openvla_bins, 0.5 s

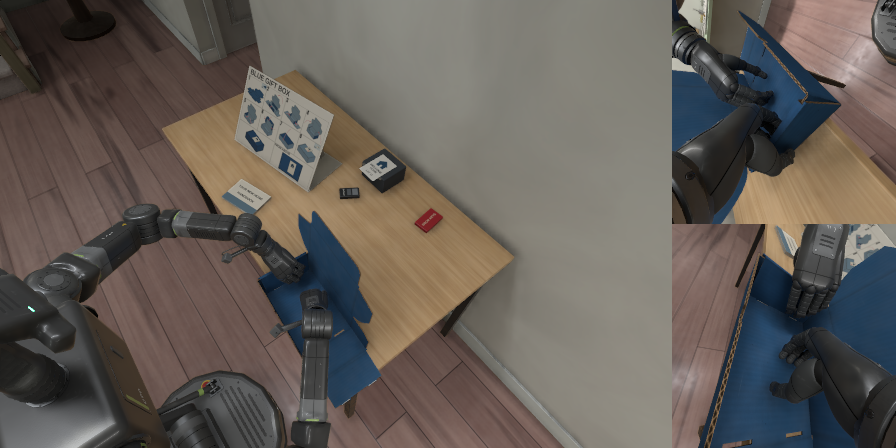R -71 263 1120, 7 54 84, -23 -81 54, 39, tips 15 19 125, 21 73 125, 4 74 125, -12 75 122, -28 77 109. L -143 142 1183, 28 18 94, -54 -78 31, 21, tips 16 -33 122, 22 -71 125, 4 -68 126, -13 -64 122, -28 -66 109. Base. Camera 1091, -1 -56 -83

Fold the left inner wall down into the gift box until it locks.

128 128 128 128 128 128 65 128 128 127 128 128 128 128 128 128 128 128 128 128 128 128 130 134 130 133 121 129 55 128 128 128 128 128 128 128 128 128 128 128 128 128 128 128 128 128 128
